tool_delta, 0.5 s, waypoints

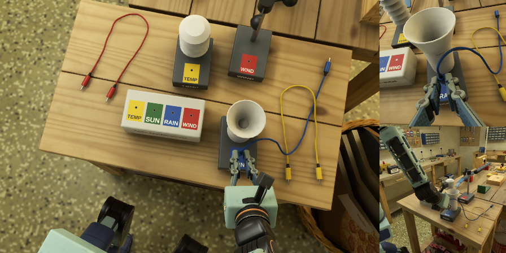R 115 934 125, 0 71 70, 100 0 1, 12. Base. Camera 1025, 0 98 21, 100 0 0

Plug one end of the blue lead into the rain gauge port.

R487499513500499499488
